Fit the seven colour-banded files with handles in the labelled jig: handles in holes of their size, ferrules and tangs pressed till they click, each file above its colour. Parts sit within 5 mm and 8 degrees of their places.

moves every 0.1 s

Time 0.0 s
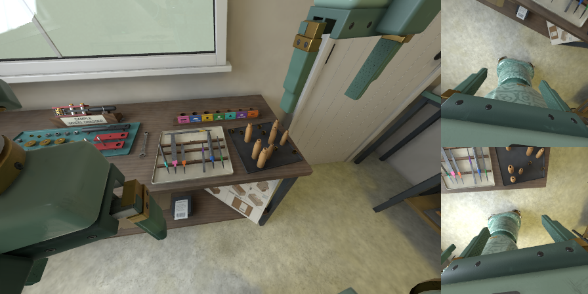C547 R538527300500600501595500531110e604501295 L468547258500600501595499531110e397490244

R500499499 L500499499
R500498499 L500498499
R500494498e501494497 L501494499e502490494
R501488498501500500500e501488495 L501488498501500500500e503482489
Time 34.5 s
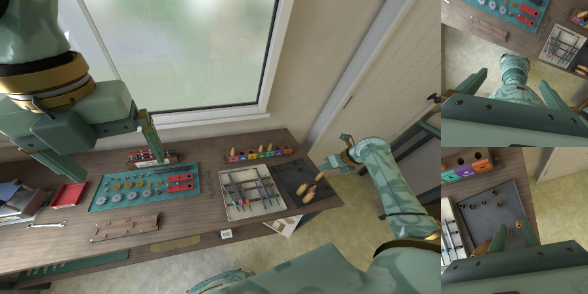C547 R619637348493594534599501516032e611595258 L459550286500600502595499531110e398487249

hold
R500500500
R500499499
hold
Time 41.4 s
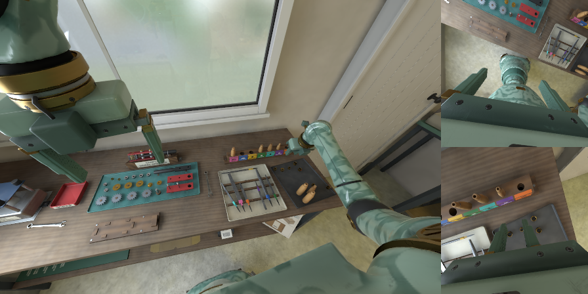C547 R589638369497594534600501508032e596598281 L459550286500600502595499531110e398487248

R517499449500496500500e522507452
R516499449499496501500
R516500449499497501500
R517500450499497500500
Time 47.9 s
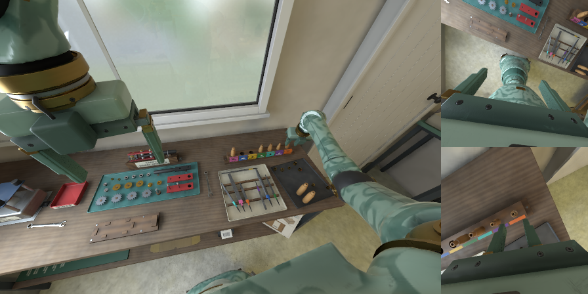C547 R593638386501595532600501494036e589589298 L459550286500600502595499531110e398487248

R498494451497494500500
R497495447497494500500
R497496447496494500500
R498496447496494500500e517510460
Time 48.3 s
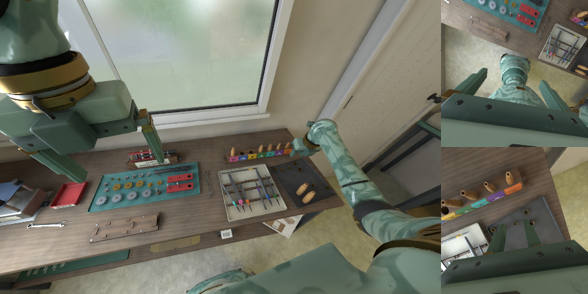C547 R592636365499596528600500502036e599597280 L459550286500600502595499531110e398487249

R498496447496494500500e516507459
R497496447496494500500e517504459
R497496447496493500500e517500460
R497496448496494500500e515498460
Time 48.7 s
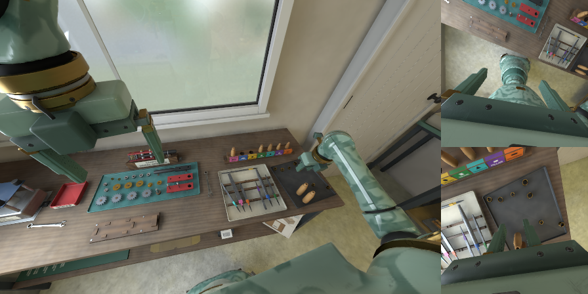C547 R591635343498597524599499512036e606599263 L459550286500600502595499531110e398487248

R498496452496494500500e512496463
R498498464497496501500
R499499476497497501500
R499500488
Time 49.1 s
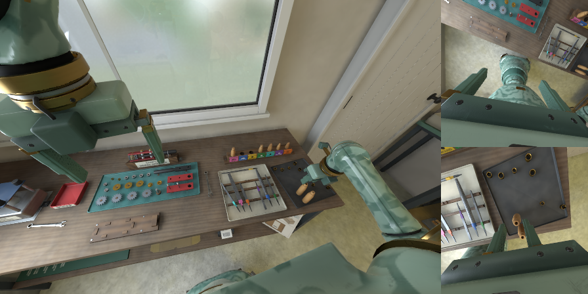C547 R591634330496598521599500517036e609598250 L459550286500600502595499531110e398488249

hold
hold
R500499500
R500500500
R501506500
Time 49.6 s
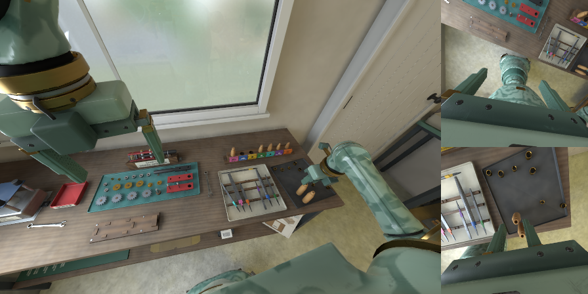C547 R591634329496598520599501517036e610597250 L459550286500600502595499531110e398487249

R501513501501501499500
R501516501
R501515501
R501509501
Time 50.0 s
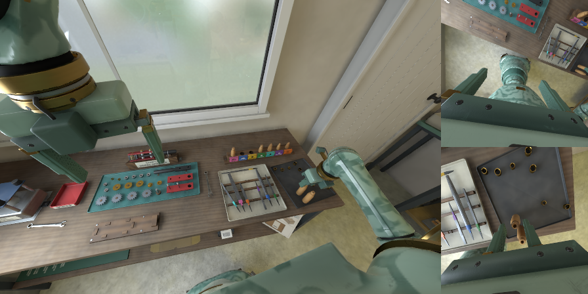C547 R591641330497598521599500516036e607600248 L459550286500600502595499531110e398487249

hold
R500500499
R500500499500500500464
hold
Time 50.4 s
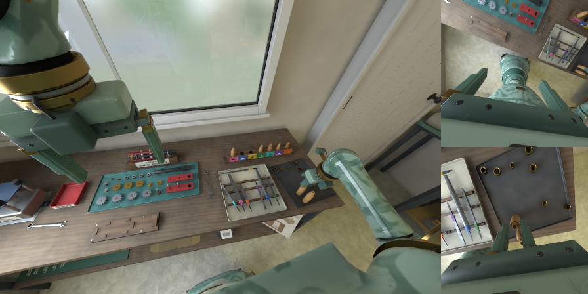C547 R592641330497598521599500516013e607600248 L459550286500600502595499531110e398487249

hold
hold
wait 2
R499494500e499501501
R497490502
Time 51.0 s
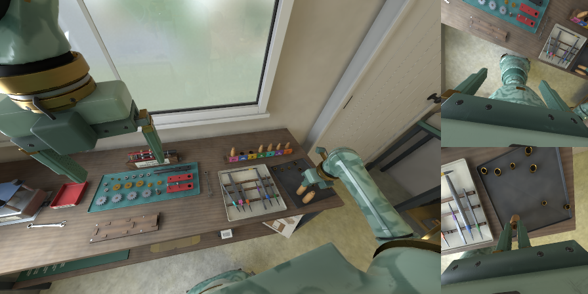C547 R591639330497598521599500516012e606600248 L459550286500600502595499531110e398487249

R489488510
R479489519
R470490527e492502536
R464491532e484504541
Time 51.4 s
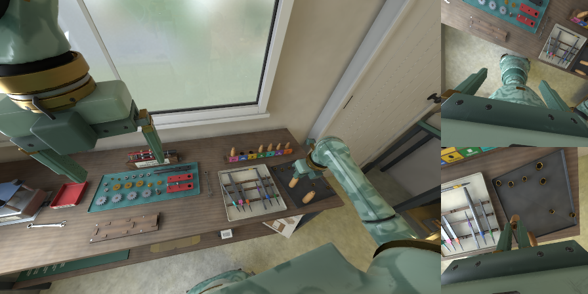C547 R581635339497598520599500516012e605600258 L459550286500600502595500531110e398487248

R461491533e480503542
R461492533e476502541
R461492534e472502540
R461492534
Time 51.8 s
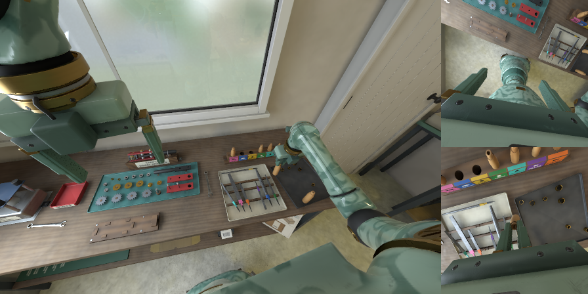C547 R567633351497598520599500516012e595601276 L459550286500600502595500531110e398487249

R461492534
R461492534
R461492533
R461492533
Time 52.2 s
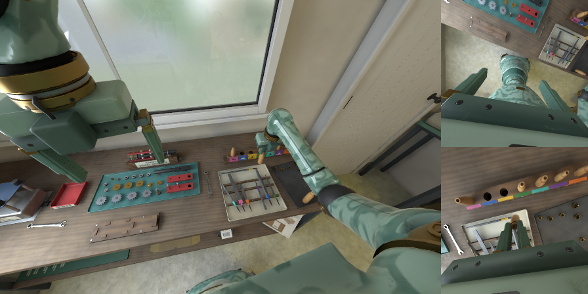C547 R548629368497598520599500516012e581598292 L459550286500600502595500531110e398487248

R461492533501501500500
R461493533
R466495529
R473498523
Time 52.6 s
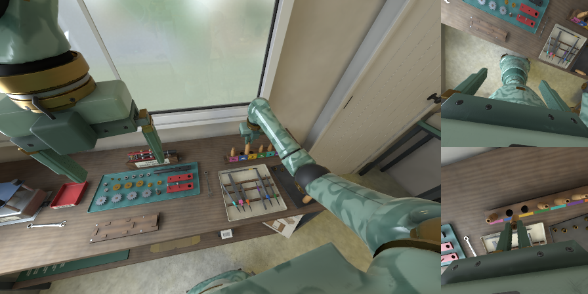C547 R534627379498598520599499516012e566591305 L459550286500600502595499531110e398487248

R484503514
R493507505
R498506500
hold
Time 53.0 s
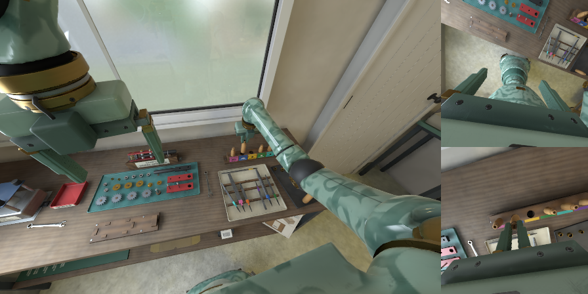C547 R530628383497598520599499516012e562588307 L459550286500600502595499531110e398487248

hold
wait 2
R500502499500499501500
R499506499
R499510499
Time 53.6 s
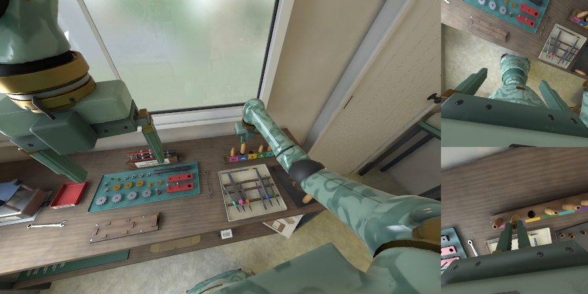C547 R530630383496598520599500516012e562589307 L459550286500600502595499531110e398487248

R499513499
R500515499
R500515500
R500514500
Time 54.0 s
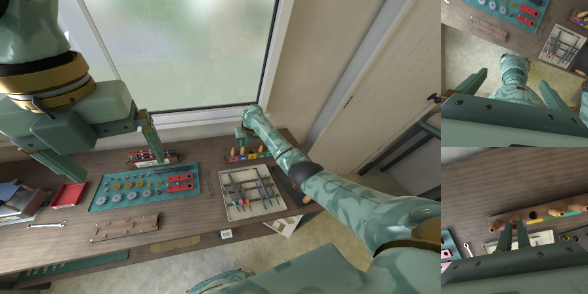C547 R529636383496598520599500517012e562590306 L459550286500600502595499531110e398487248

R500511499
R501506499
hold
hold
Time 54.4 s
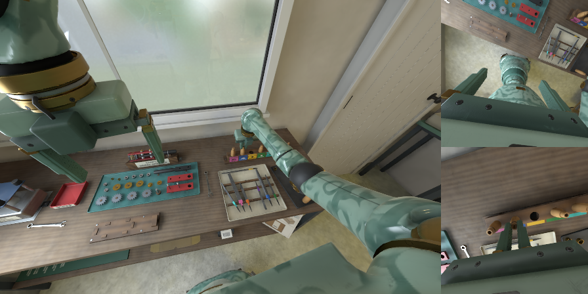C547 R530639383496598521599501517012e562590306 L459550286500600502595499531110e398487249

R500500500499500500500
hold
hold
R500500499500500500514
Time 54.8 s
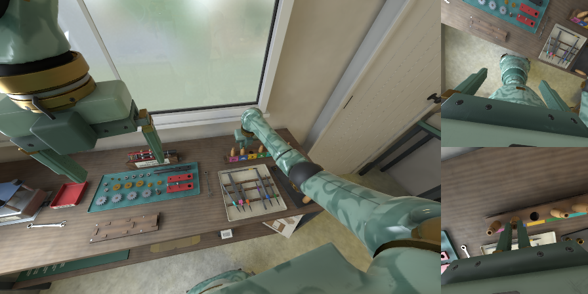C547 R530639383496598520599501517012e562590306 L459550286500600502595499531110e398487249

R500498499500500500524
R500492500
R501484499
R508481492
